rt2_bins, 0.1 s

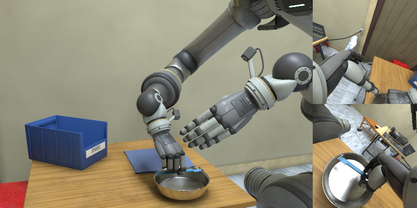R 518 -107 607, -10 -3 -99, -16 99 -1, 1, tips 15 28 91, 16 47 91, 5 38 53, -8 36 47, -18 35 42. L 535 57 787, 37 -71 -59, -82 -55 15, 81, tips 13 10 103, 18 -89 104, 3 -89 105, -11 -90 102, -24 -88 86. Camera 800 595 952, -30 -93 -20, -95 31 0

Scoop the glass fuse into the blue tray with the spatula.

0 128 128 128 128 128 128 255 128 128 128 128 128 128 128 128 128 128 128 128 128 128 128 128 128 128 128 128 128 0 128 128 128 128 128 128 128 128 128 128 128 128 128 128 128
